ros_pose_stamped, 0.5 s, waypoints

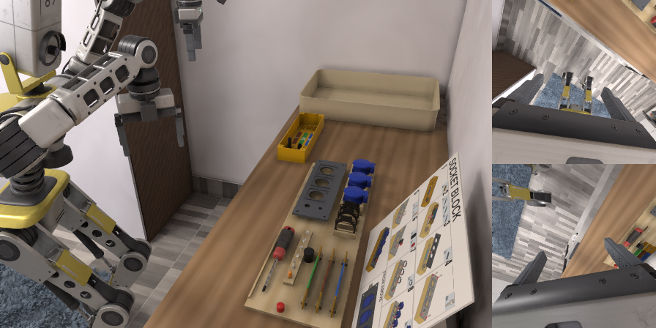R 400 -214 280, 0 0 -100, 94 34 0, 110. L 453 132 396, 0 0 -100, 0 -100 0, 110. Base. Camera 656 -1013 707, -6 86 -51, 100 4 -4
right_pose: {position: {x: 0.4000, y: -0.2143, z: 0.2803}, orientation: {x: -0.574, y: -0.819, z: 0.001, w: 0.001}}
right_gripper: {position: 0.1100}
left_pose: {position: {x: 0.4529, y: 0.1320, z: 0.3958}, orientation: {x: 1.000, y: 0.000, z: 0.000, w: 0.001}}
left_gripper: {position: 0.1100}
base: {forward: 0.0000, left: 0.0000, turn_left: 0.000}

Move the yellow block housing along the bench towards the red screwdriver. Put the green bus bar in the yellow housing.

right_pose: {position: {x: 0.3999, y: -0.2152, z: 0.2797}, orientation: {x: -0.574, y: -0.819, z: 0.000, w: 0.001}}
left_pose: {position: {x: 0.4527, y: 0.1313, z: 0.3962}, orientation: {x: 1.000, y: 0.000, z: 0.000, w: 0.000}}
base: {forward: 0.0114, left: -0.0007, turn_left: -0.057}
